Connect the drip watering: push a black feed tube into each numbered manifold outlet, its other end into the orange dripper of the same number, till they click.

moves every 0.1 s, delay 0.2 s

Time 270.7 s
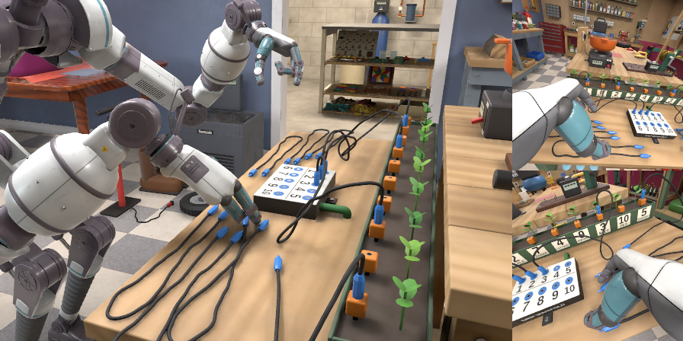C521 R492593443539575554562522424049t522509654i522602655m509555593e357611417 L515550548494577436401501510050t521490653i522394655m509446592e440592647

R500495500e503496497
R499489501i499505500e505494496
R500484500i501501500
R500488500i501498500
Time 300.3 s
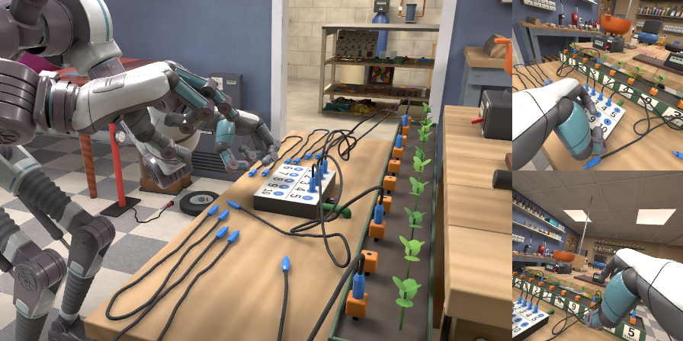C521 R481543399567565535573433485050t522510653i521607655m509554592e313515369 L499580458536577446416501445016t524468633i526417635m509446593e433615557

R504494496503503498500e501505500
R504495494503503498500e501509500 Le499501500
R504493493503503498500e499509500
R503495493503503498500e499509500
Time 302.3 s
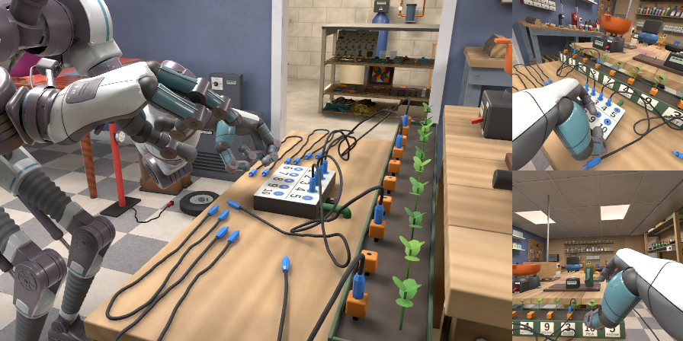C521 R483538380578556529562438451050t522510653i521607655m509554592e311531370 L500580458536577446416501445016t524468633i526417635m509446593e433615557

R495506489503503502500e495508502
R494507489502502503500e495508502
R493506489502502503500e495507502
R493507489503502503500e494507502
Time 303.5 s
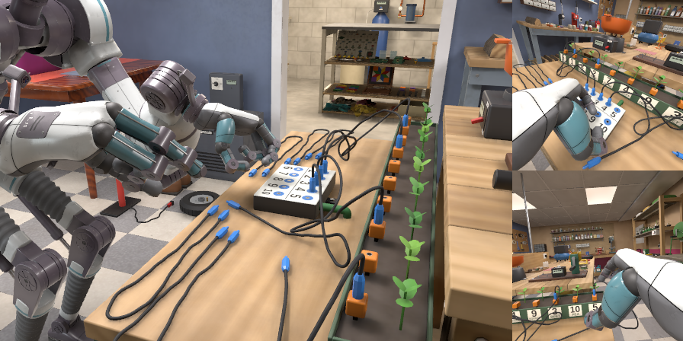C521 R473547367573562529564452440050t522510653i521607655m509554592e303540373 L499580459535577446416500445016t524468633i526417635m509446593e433615557

R489505494501500502500e492504503
R489505494502500503500e492504503
R490504494502500503500e492504503
R490504495502499502500e494501502
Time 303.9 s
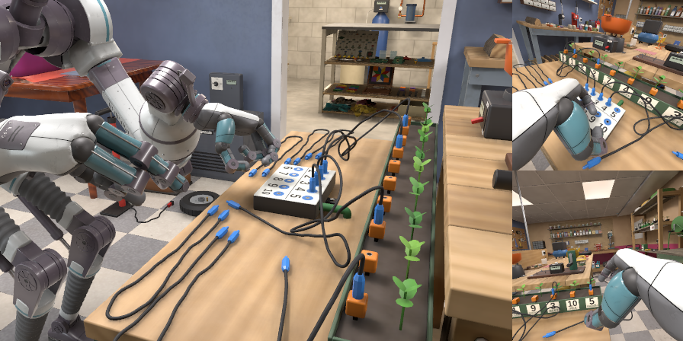C521 R468550364571563531566456439050t522510653i521607655m509554592e300542374 L499580459535577446416500445016t524468633i526417635m509446593e433615557

R490504495501499502500e493501502
R489503495501499502500e493503503
R489502495502499502500e492502503
R489502495502499502500e493499502
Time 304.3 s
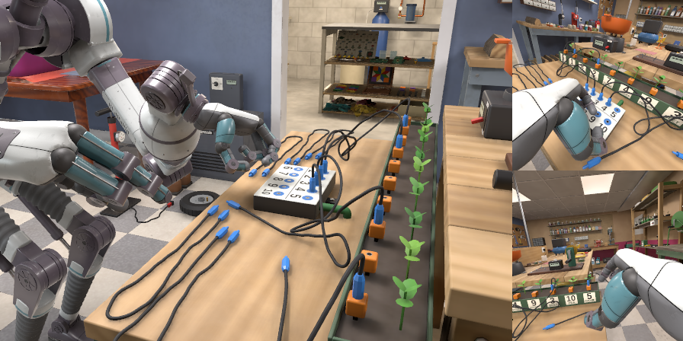C521 R464551362569565533568460438050t522510653i521607655m509554592e297543375 L499580459535577446416500445016t524468633i526417635m509446593e433615557

R490502496502499503500e494497501 L500501500
R490502497502499504500
R489501497502499504500
R489501498503499505500
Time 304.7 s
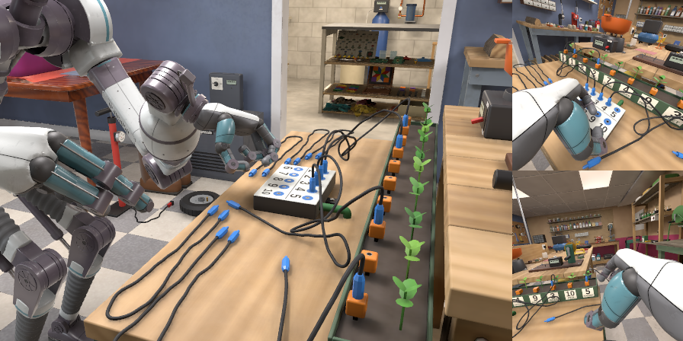C521 R459552360566566536570464438050t522510653i521607655m509554592e293544376 L499580458535577446416500445016t524468633i526417635m509446593e433615557

R488501499503499506500e495491500
R488500500503498507500e495488499
R488500501504498508500e498487498
R489500502504498509500e499488498
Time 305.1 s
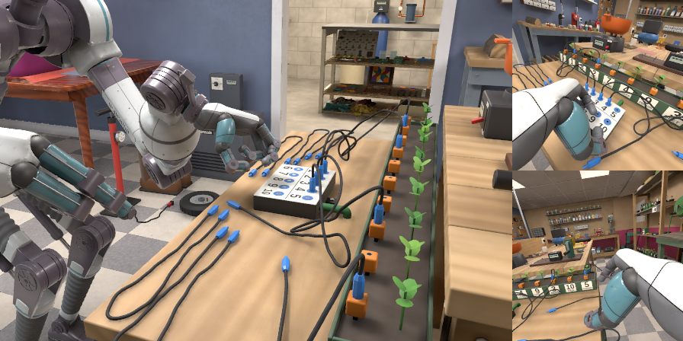C521 R454553360560570539573472438050t522510653i521607655m509554592e291542377 L500580458536577446416500445016t524468633i526417635m509446593e433615557

R490499503504498509500e499487498
R490499503504498508500e500488498
R491499503503498507500e500488498
R493498503502498506500
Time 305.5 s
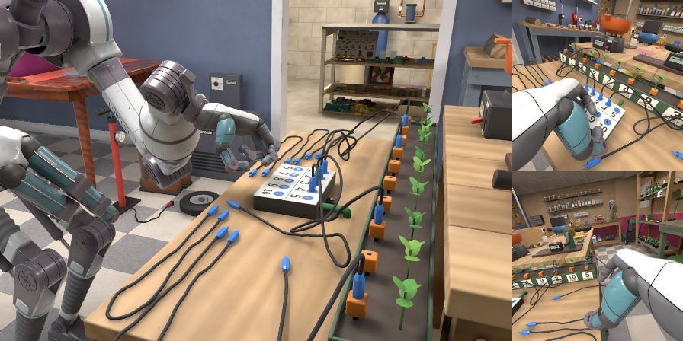C521 R448553361550574546578485439050t522510653i521607655m509554592e290537376 L500580459536577446416501445016t524468633i526417635m509446593e433615557

R494499503502498506500
R494498503502499505500
R495498503502499504500
R496499502502499503500
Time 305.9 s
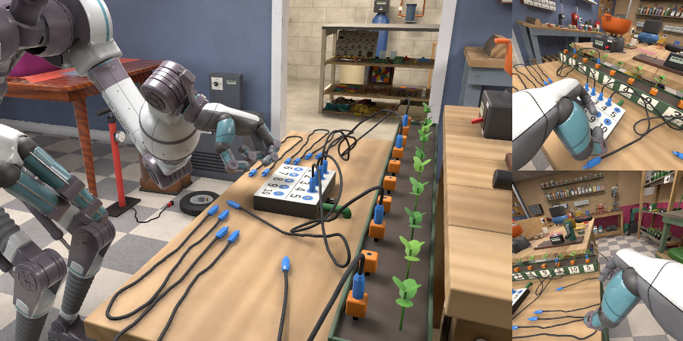C521 R445553362542576549580494441050t522510653i521607655m509554592e290533375 L500580459536577446416501445016t524468633i526417635m509446593e433615557

R498499501501499502500
R499500501
hold
hold
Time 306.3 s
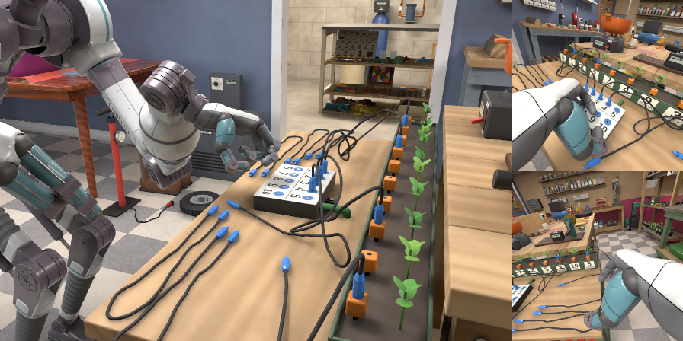C521 R443552363539577551581499441050t522510653i521607655m509554592e290532375 L500580458536577446416501445016t524468633i526417635m509446593e433615557

hold
Le511495508
Le526487518
Le534480522
Le535477522
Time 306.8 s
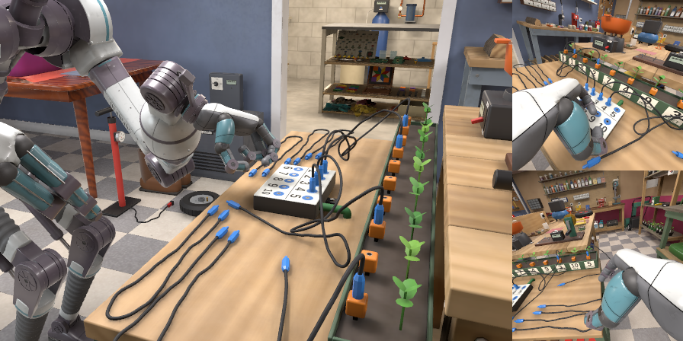C521 R443552363538577551581499441050t522510653i521607655m509554592e290532375 L499580458536576446416501445016t524468633i526417635m509446593e434614558

Le534475521
Le533474520
Le532472519
Le531470517
